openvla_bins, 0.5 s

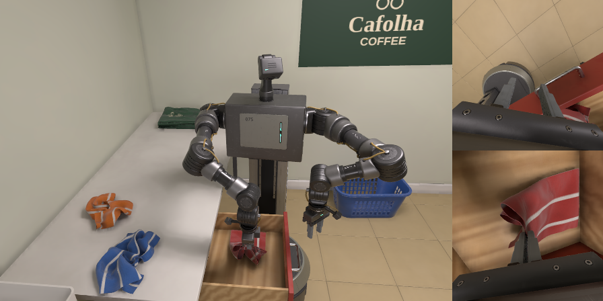R 98 398 1310, 7 77 64, 13 -64 76, 4. L 370 343 1307, 5 89 46, -81 30 -50, 46. Base. Camera 1723, -4 -89 -46

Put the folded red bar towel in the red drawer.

128 168 128 133 128 126 0 128 128 128 128 128 128 106 128 128 128
